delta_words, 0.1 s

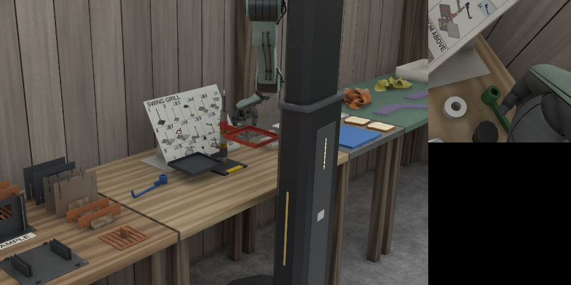R 142 833 2606, -3 100 1, -97 -3 24, 34, tips 19 19 149, 20 92 150, 8 52 89, -13 49 80. Base. Camera 887, 0 33 94, 100 0 0

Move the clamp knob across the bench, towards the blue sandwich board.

R down 13 near 3 tipaway 0 close 6t500504500i500495500m500500500r500500500 B500500500
